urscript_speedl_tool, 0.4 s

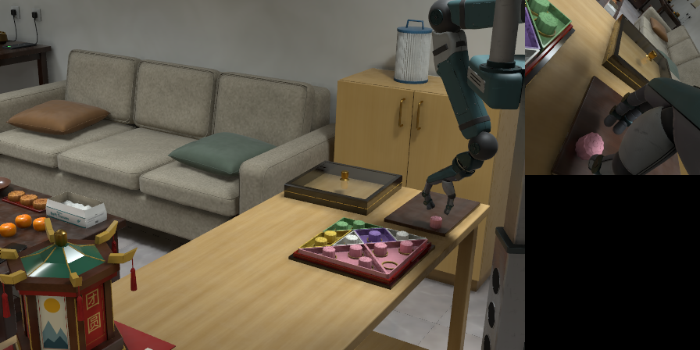R 509 760 1909, 4 100 4, -68 0 74, 39, tips 15 20 124, 21 73 125, 4 74 125. Base. Camera 834, 0 33 94, 100 -1 0

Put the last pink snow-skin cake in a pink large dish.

speedl(in_tool([-0.002, 0.015, 0.070, 0.00, 0.00, 0.02]), a=5)
rq_move(152)
set_thumb([0.000, 0.000, 0.000])
set_index([0.000, 0.000, 0.000])
set_middle([0.000, 0.000, 0.000])
set_base([0.000, 0.000, 0.000])
